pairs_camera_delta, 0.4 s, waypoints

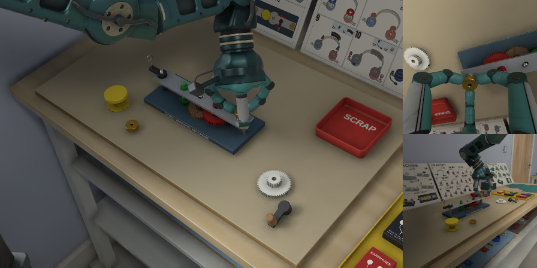R 78 -36 1153, 10 68 72, -4 -72 69, 25, tips 0 -21 136, 18 11 136, -18 10 135. Base. Camera 894, -9 -68 -72

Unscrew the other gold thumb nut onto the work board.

position x=-1 y=+0 z=+0 rotation rx=-5.0 ry=-34.8 rz=-36.7 grip=-18 thumb thumb_x=+0 thumb_y=+10 thumb_z=-6 index index_x=-13 index_y=-8 index_z=-9 middle middle_x=+12 middle_y=-7 middle_z=-9 | base forward=+0 left=+0 turn_left=+0.0
